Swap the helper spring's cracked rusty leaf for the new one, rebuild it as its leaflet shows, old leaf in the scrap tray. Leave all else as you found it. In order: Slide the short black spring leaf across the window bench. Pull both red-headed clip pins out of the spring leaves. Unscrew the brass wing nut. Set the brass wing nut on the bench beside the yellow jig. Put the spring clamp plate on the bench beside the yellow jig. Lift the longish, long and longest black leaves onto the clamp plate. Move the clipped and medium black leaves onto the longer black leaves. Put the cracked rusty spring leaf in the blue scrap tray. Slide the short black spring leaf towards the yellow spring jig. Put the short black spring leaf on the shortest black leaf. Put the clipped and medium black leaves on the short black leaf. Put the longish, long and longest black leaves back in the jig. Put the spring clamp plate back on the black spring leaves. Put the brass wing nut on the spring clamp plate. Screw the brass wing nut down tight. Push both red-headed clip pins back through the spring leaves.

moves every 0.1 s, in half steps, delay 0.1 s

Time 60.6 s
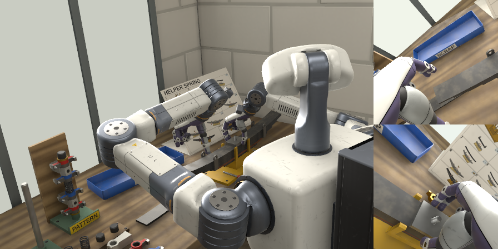C523 R534670616500600500426500567053t515512625i524581625m506580625r490540566l479539560e620643559 L493643552500600500575500433096t515512623i524394624m506394625r490460566l479461560e449602481

Rt500504500i500495500m500495500
Rt500504500i500495500m500501500
Ri500498500m500498500
Rt501513498i499494499m500494498r500500498l500501498
Rt502523495i499489498m500489497r500500497l501500497
Rt502526494i499487497m499488496l501500497
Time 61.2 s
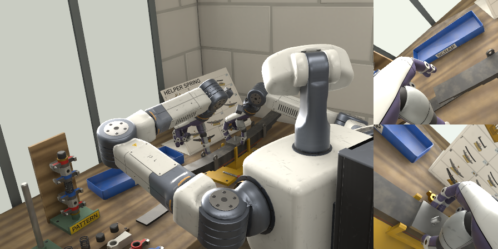C523 R534670616500600500426500567046t515516624i523577626m506577625r490540565l479539559e620643559 L493643552500600500575500433096t515512623i524394624m506394625r490460566l479461560e449602481

Rt502527494i499486497m499486497r500500497l501500497
Ri499485497r500500497
Rl500500498
Rr500501497l500500498
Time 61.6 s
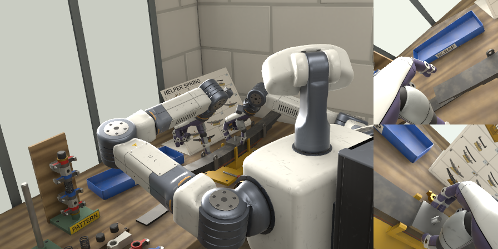C523 R534670616500600500425500567044t515517624i524576625m506576625r490540561l479539555e620643559 L493643552500600500575500433096t515512623i524394624m506394625r490460566l479461560e449602481

hold
Rr500501497l500501498
R500496500
R500490500
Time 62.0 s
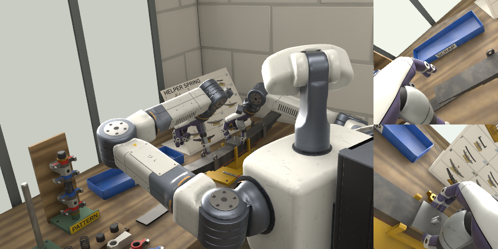C523 R534670616500600500425500567044t515516624i524576625m506576625r490541558l478540553e620643559 L493643552500600500575500433096t515512623i524394624m506394625r490460566l479461560e449602481

R500476500r500501499l500501498
R499462498
R505450496
R512446493r500501499l500501500
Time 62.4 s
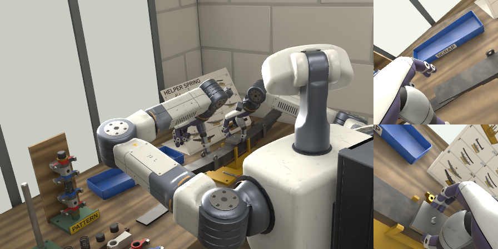C523 R534665616500600500425500567044t515516624i524576625m506576626r490542557l478541551e620640560 L493643552500600500575500433096t515512623i524394624m506394625r490460566l479461560e449602481

R535458484
R557472471
R578490463
R587498460
